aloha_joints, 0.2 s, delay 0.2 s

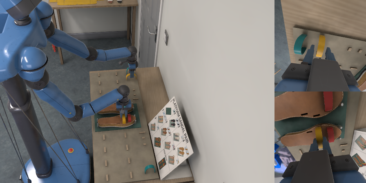R joints -20 18 87 0 -105 -70, 513 -56 100, 0 0 -100, 100 1 0, 19. L joints 17 39 46 0 -85 -16, 624 383 65, 0 0 -100, 1 -100 0, 40. Torso joints 771. Base. Camera 378 -1263 1526, 13 70 -70, 99 -14 4
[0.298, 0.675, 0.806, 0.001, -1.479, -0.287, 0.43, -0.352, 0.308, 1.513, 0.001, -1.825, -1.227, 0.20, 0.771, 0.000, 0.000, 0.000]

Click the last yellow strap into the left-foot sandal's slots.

[0.298, 0.680, 0.794, 0.001, -1.474, -0.286, 0.02, -0.352, 0.307, 1.481, 0.001, -1.792, -1.227, 0.00, 0.771, 0.000, 0.000, 0.000]
